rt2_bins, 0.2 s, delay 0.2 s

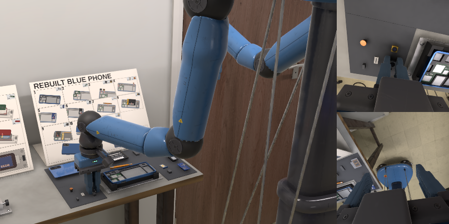R 634 -67 255, 0 0 -100, 0 -100 0, 94. L 368 435 14, 0 0 -100, 19 -98 0, 13. Base. Camera -828 669 764, 86 -35 -37, -36 -93 3

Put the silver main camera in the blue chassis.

0 128 128 128 128 128 128 0 130 126 141 128 128 128 227 128 128 128
